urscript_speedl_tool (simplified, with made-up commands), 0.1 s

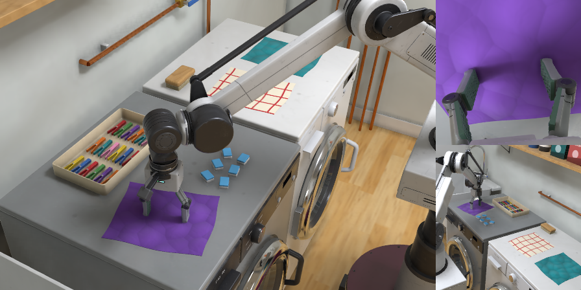R -103 944 928, 0 100 0, -98 0 21, 82. Camera 953, 1 62 79, 100 -2 0

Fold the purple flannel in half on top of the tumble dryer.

speedl(in_tool([0.000, 0.001, 0.013, 0.00, 0.00, 0.00]), a=5)
rq_move(91)
